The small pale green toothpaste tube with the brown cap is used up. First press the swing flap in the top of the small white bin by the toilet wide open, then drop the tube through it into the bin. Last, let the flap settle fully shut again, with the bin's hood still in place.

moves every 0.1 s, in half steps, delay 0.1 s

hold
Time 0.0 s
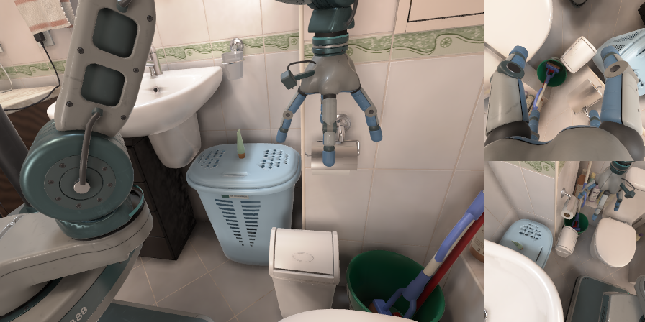C530 R537562373500600500523500597160t500407658i593500658m500593658r407500658e475481340

Ri503500499r497500499
Ri511500495r489500495
Ri518500490r482500490
Ri521500487r479500487
hold
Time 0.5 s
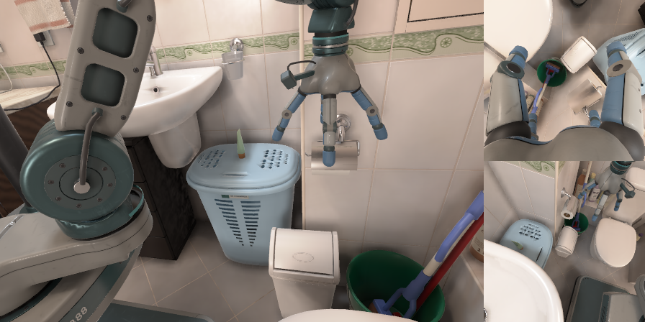C530 R537562373500600500523500597160t500407658i605500652m500593658r395500652e475481340

Ri513500491r487500491
Ri508500494r492500494
Ri507500494r493500494
Rt500501500i504500496m500499500r496500496
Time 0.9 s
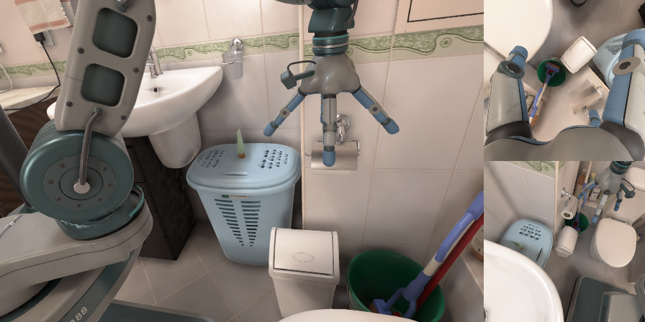C530 R537562373500600500523500597160t500407658i621500641m500593658r379500641e475481340

R494500504500496498500t500512500m500488500
R485500509502488496500
R475500516504480494500t500511500m500489500
R468500522506474494500t500510499m500490499
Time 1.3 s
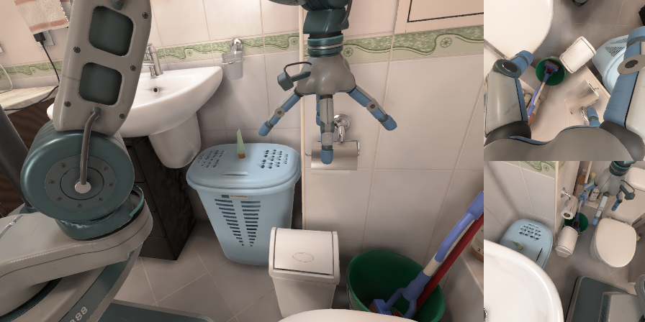C530 R535562374502600501517498598146t500418658i624500638m500583658r376500638e473480339

R462502526507470492500t500511500m500489500
R460502527507468492500t500511500m500489500
R460500527509468491500t500512500m500489500
R460502529509468491500t500511500m500489500
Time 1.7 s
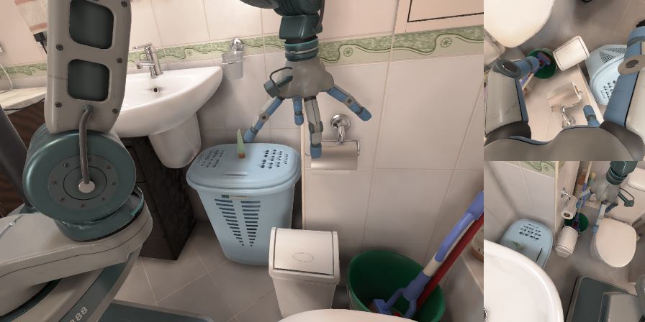C530 R527562380507600507495493600122t500430658i624500638m500571658r376500638e466477337

R458502529509468493500t500511500m500489500
R458502529507466492500t500512500m500489500
R460500527507466492500t500512500m500489500
R458500527507468492500t500512500m500489500
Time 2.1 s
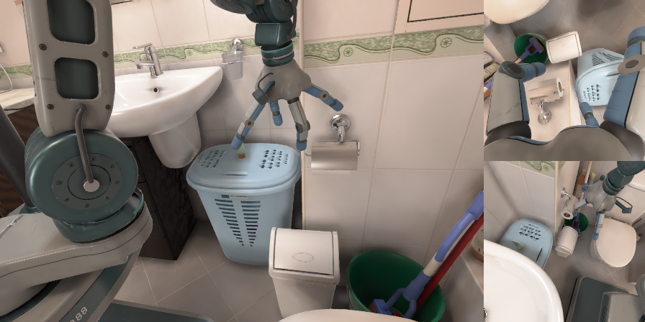C530 R518563387511598515469489595095t500445658i624500638m500559658r376500638e460474334

R458502527509468493500t500512500m500488500
R460502527509468491500t500512500m500488500
R462504532509468491500t500513500m500487500
R461508538507466492500t500513500m500487500
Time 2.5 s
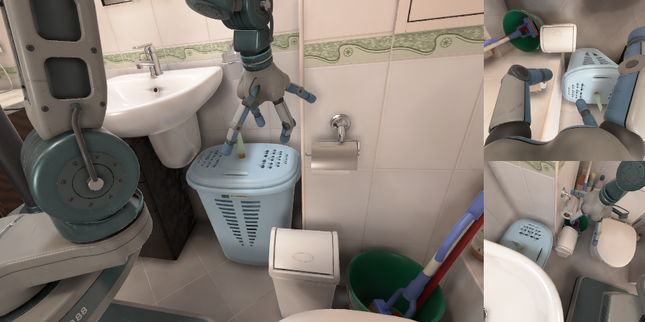C530 R509563393513596523447487584066t500460658i624500638m500545658r376500638e455472331

R465512546507466492500t500506500m500487500
R470518556509468493500t500505500m500494500
R471524568509468493500m500494500
R475528576509466491500t500505499i499500501m500494498r501500501
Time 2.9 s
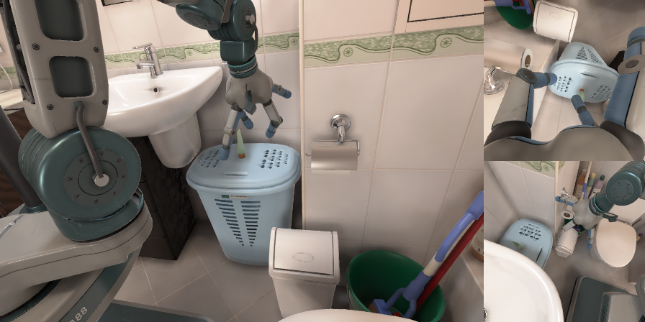C530 R502566404512594532427486567044t500469658i624500638m500533658r376500638e454472333

R477528579509466491500t500501499i501500500m500498499r499500500
R477530581509468491500t500499500m500499500
R476530583509468491500
R477530581509468493500
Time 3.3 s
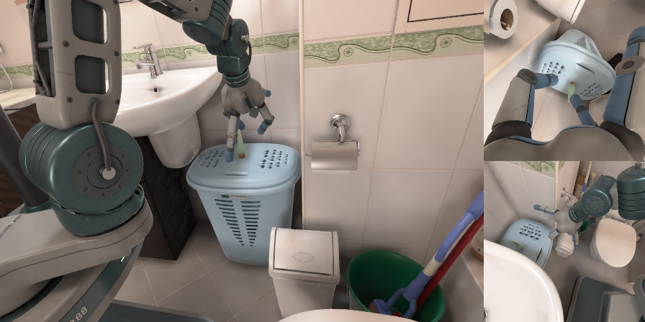C530 R497573422509591540412489546040t500471657i625500638m500530657r375500638e457475343

R479530581509468493500
R479530581509466491500
R478530583509466491500
R479530581509468491500
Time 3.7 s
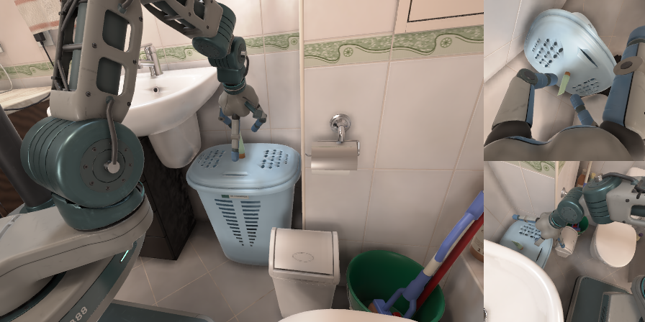C530 R492579440504589546403493522041t500470658i625500638m500530658r375500638e461480356

R479530579509470493500
R481526573509472493500
R484522561509476493500
R487518547506480494500
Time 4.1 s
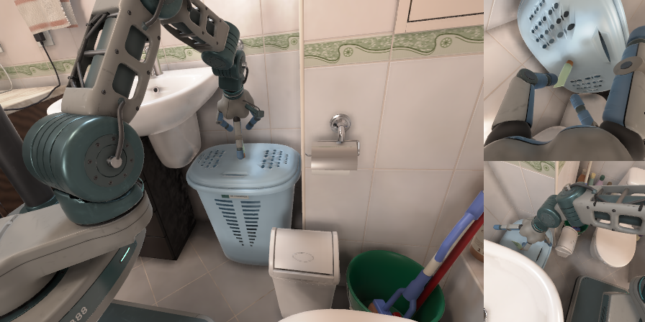C530 R487585456498586551400498499041t500470658i625500638m500530658r375500638e464488368

R494510530504488496500
R499504512
hold
hold
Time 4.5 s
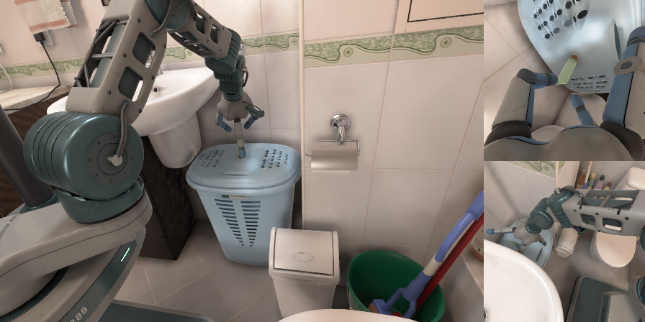C530 R486587462496585553400500491041t500470658i625500638m500530658r375500638e465492373

R502498498500500500500
R507496492500494500500
R511494487500486500500
R513492483500480500500
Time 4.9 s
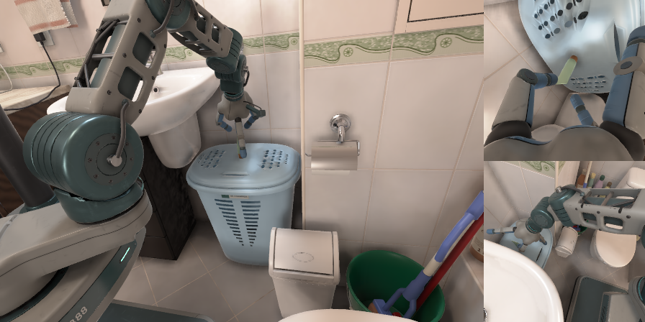C530 R487587461494585552401500488041t500470658i625500638m500530658r375500638e465492373

R515490481500476500500
R516492477500476502500
R518492477500476502500
R517490479500474500500
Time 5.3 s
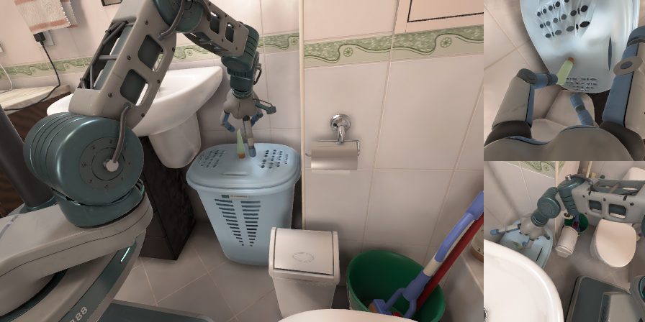C530 R490585456485585551404500472041t500470658i625500638m500530658r375500638e470494370

R515490479500474500500
R518490477500476502500
R518490477500476502500
R515490479500474502500
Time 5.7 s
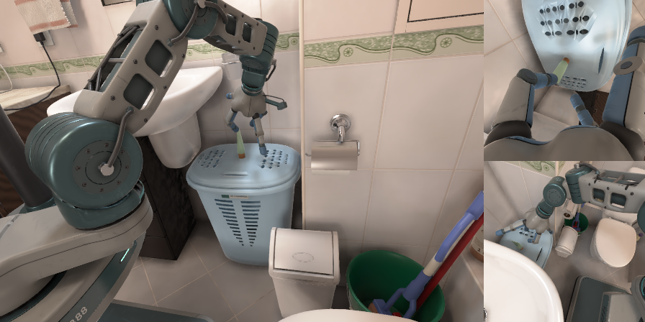C530 R493583451476585547411500454041t500470658i625500638m500530658r375500638e476497368

R515492481500474500500
R515494481500476500500
R511500483500478502500
R498522498500484502500
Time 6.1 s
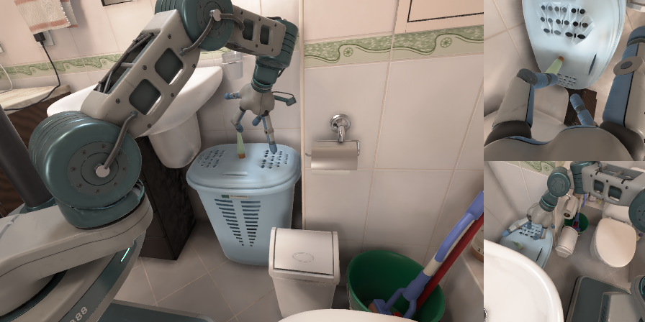C530 R496581447468585542421500438041t500470658i625500638m500530658r375500638e482501367

R485546517
R478554527
R478552525
R483542521
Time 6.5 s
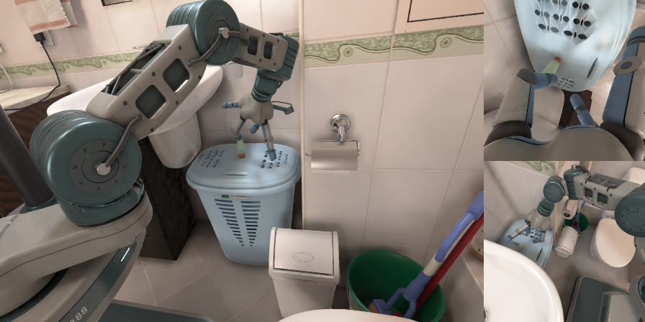C530 R493590450465585540425500434041t500470658i625500638m500530658r375500638e483508371

R485532515
R493516508
R498506502
hold
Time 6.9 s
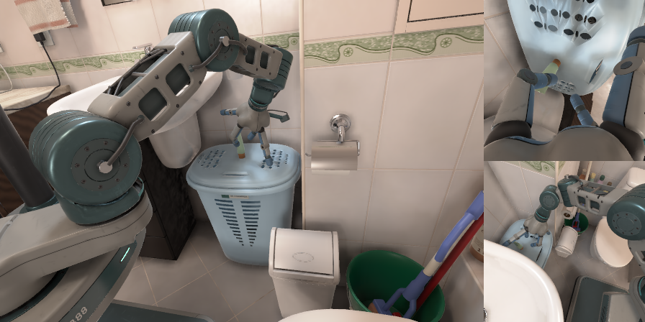C530 R491596453465585540424500434041t500470658i625500638m500530658r375500638e483511374

hold
R498498506500506500500
R493498510500514500500
R491496513500520498500
R493496516500524498500
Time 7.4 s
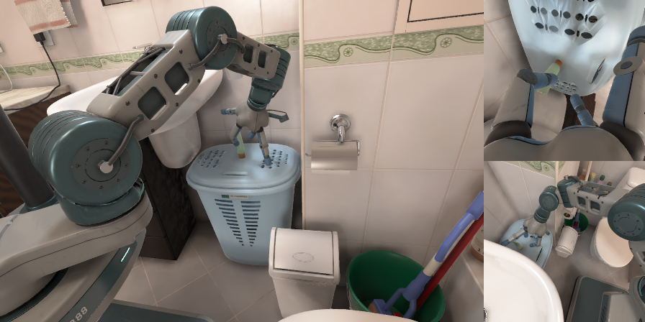C530 R490596454467585541421499438041t500470658i625500638m500530658r375500638e481509374

R491496517500526500500
R491498517500528500500
R491496517500526500500
R489496517500526500500
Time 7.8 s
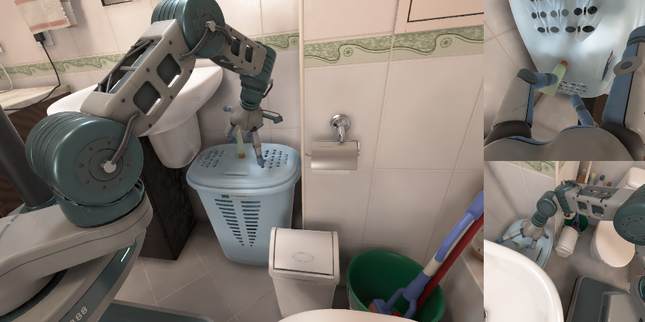C530 R488595458476585547411500454041t500470658i625500638m500530658r375500638e477504374

R489496517500526498500
R489498517500526498500
R491498519500526500500
R491502521500526500500
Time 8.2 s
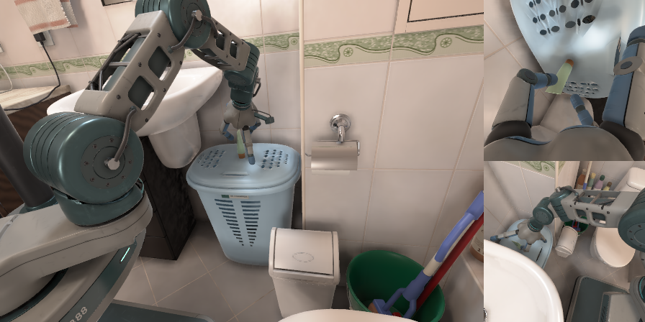C530 R486595462485585551404500473041t500470658i625500638m500530658r375500638e471500376

R490522527500520498500
R492542530500516498500
R496544528500512500500
R499532522500508500500
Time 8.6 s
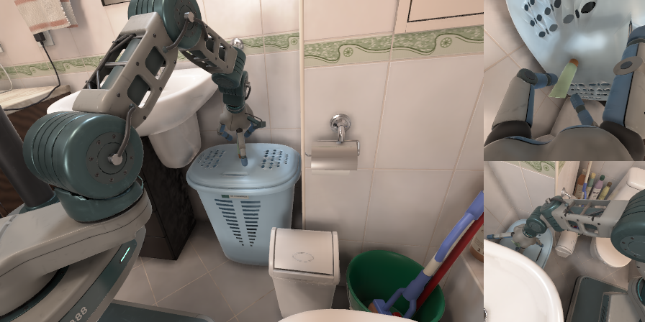C530 R485599468494585552401500488041t500470658i625500638m500530658r375500638e467502381

R499518512
hold
hold
hold
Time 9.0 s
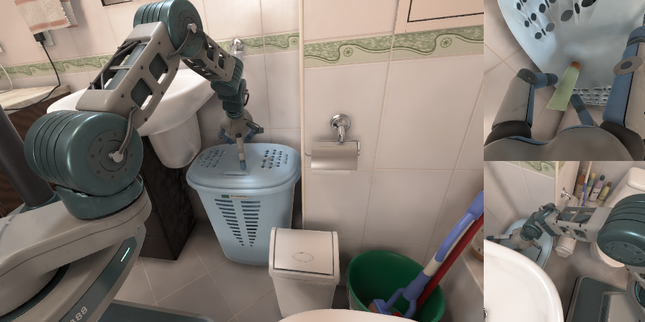C530 R485604471495585552400500492041t500470658i625500638m500530658r375500638e467505384

Rt500504501m500497500
Rm500494498
Rm500493498
Rt500505500m500493498
Rt500506499m500494497
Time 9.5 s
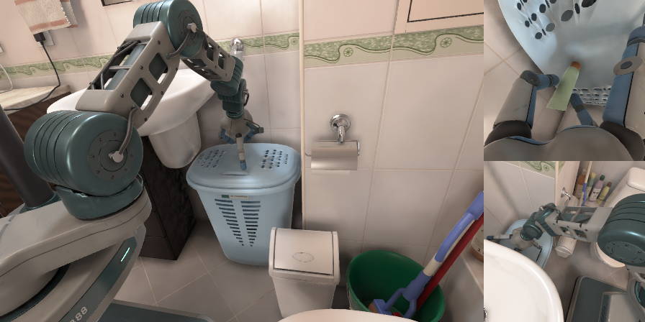C530 R485604471495585552400500492033t500474659i625500638m500526657r375500638e466505384

Rt500506499m500494497
Rt500507498m500494497
Rt500507498m500495498
Rt500507498m500495498
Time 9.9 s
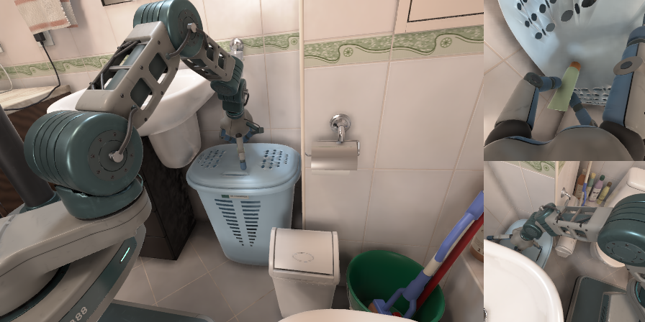C530 R485604471495585552400500492019t500480658i625500638m500519654r375500638e466505384

Rt500507498m500495498
Rt500507498
Rt500507498
R500496498
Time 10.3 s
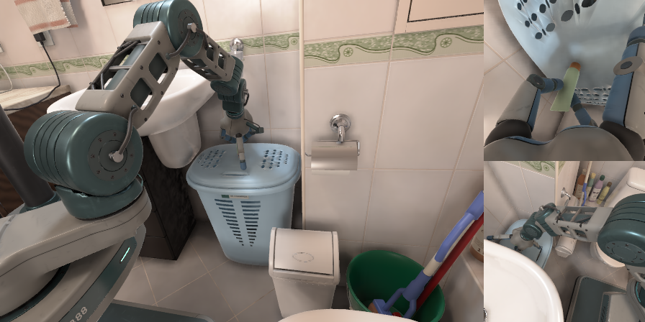C530 R485604471495585553400500492014t500485657i625500638m500518654r375500638e466505384

R501480488500502500500m500494497
R504460476502506500500
R509456456502514502500
R512466439500522504500
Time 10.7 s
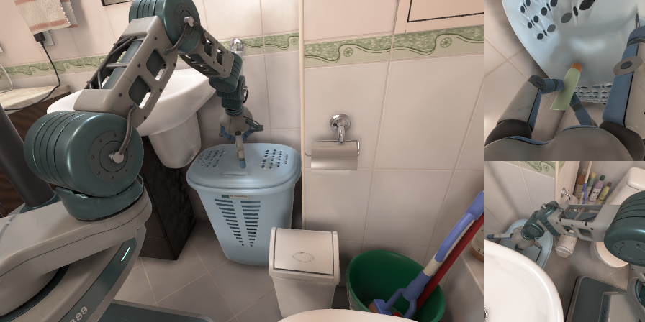C530 R485600468497585553400500494013t500486657i625500638m500518654r375500638e466501381

R515486421500528504500
R516502409502532504500
R516512405502536504500
R516514405502536504500e492468463
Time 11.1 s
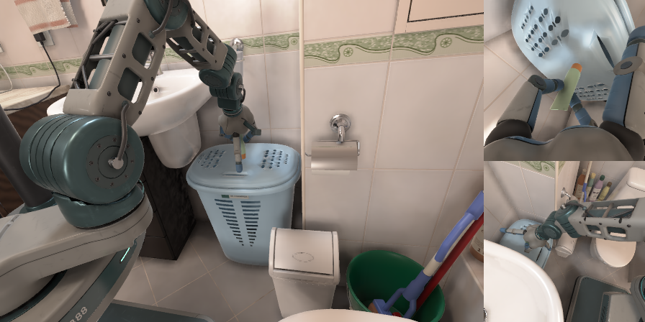C530 R488596452505584554401497514013t500486657i625500638m500518654r375500638e464491370

R518516405500536504500
R518516405500536506500
R518516405502536506500
R516516407502536504500
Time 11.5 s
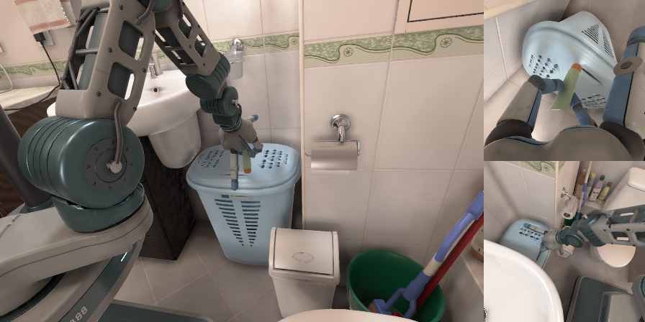C530 R492599432517584552409493540013t500486657i625500638m500518654r375500638e463485361

R518516407500536504500
R518516407500536504500
R518516405500538504500
R518516405502536504500e504498468
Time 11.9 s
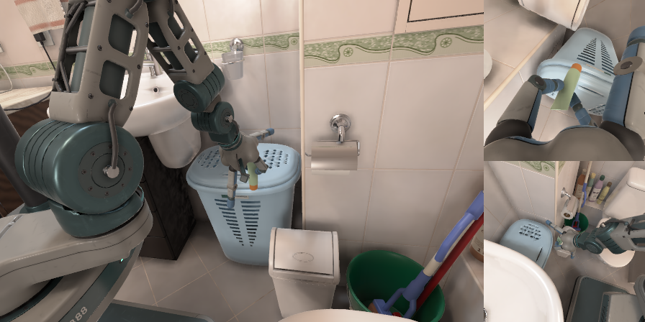C530 R496603411527584547423490563013t500486657i625500638m500518654r375500638e463482355

R518516407502536506500e507502462
R518516405500536506500e503506460
R518516411500536504500e500510466
R520518415502536504500e504512470
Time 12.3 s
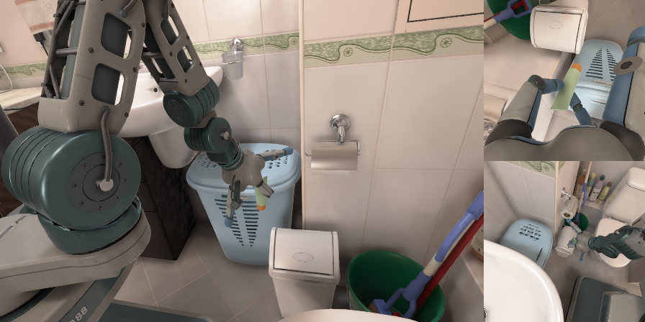C530 R501606391536585539444486581013t500486657i625500638m500518654r375500638e464482348

R521524429502536502500e503520484
R522530445500538502500e504526506
R526538470500538500500e504538526
R529544488500536498500e505548544
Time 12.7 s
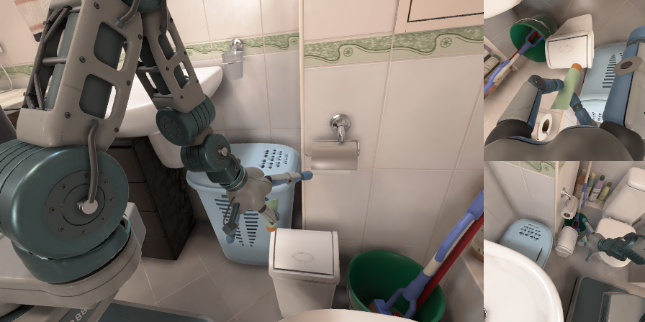C530 R505612375544585529468484594013t500486657i625500638m500518654r375500638e465486344

R530548500498536498500
R532550506498538498500
R531552510498538496500
R531552510500536496500
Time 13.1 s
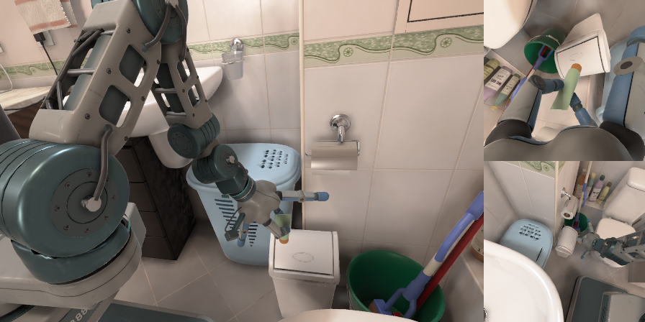C530 R512622373551585516495484599013t500486657i625500638m500518654r375500638e467497356

R529548510500534498500
R528544508500532498500
R522536507498526498500
R516528505498520498500
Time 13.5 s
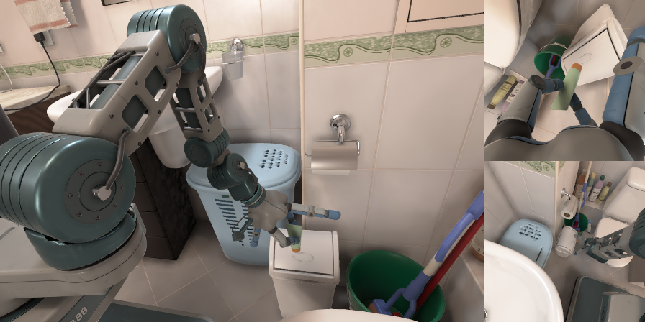C530 R519633375555584502521484597013t500486657i625500638m500518654r375500638e470509367

R508514503
hold
R500498500
hold
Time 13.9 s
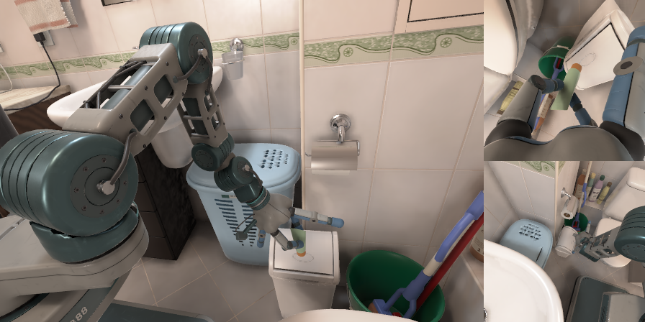C530 R521637375555583496529485594013t500486657i625500638m500518654r375500638e471514370

R500500498502500500500
R506500494505502492500
R515500491509504483500
R521498487512504473500
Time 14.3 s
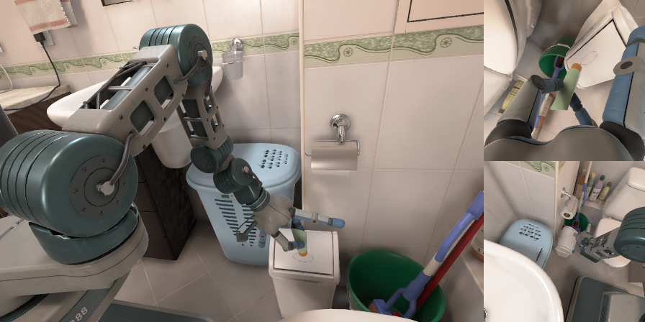C530 R522637375558581498529481594013t500486657i625500638m500518654r375500638e471515370

R523498482514504469500
R525498484516504467500
R525502486516504465500
R519518489514504467500
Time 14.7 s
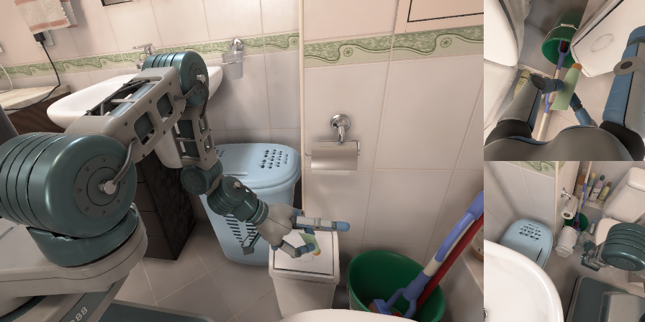C530 R528636371575566503527465590013t500486657i625500638m500518654r375500638e467525374

R513538491512506471500
R504554494507504480500
R500564500
R500568506
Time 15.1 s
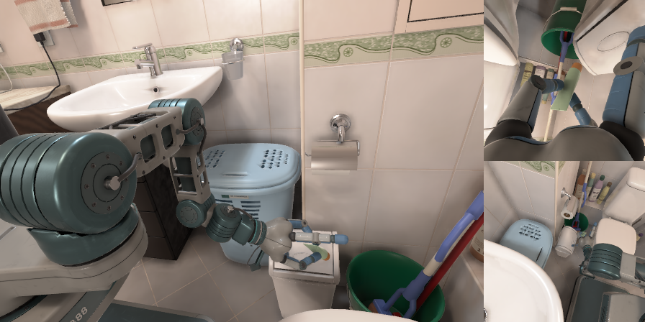C530 R531645370585552505523455586013t500486657i625500638m500518654r375500638e461546377

R501568510
R505562522
R506552532502504502500
R507540539502508504500
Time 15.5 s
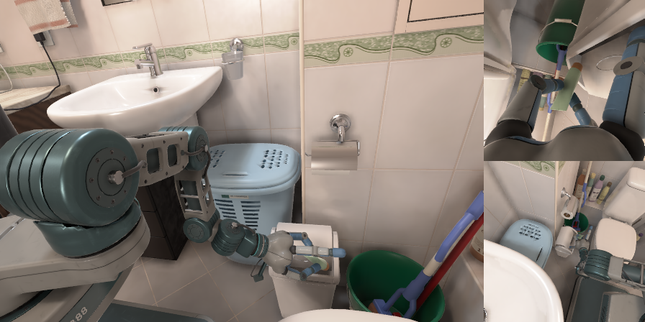C530 R532659373585552504523455586013t500486657i625500638m500518654r375500638e460561376

R507530541502510506500
R506522528501512508500
R503514516502510506500
R500506506
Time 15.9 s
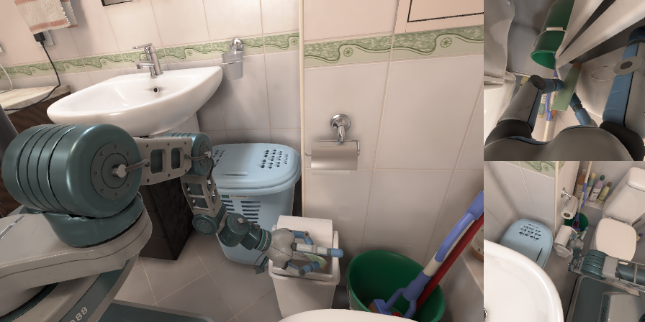C530 R533665380583555498532455584013t500486657i625500638m500518654r375500638e461565377

hold
R500500500
hold
hold
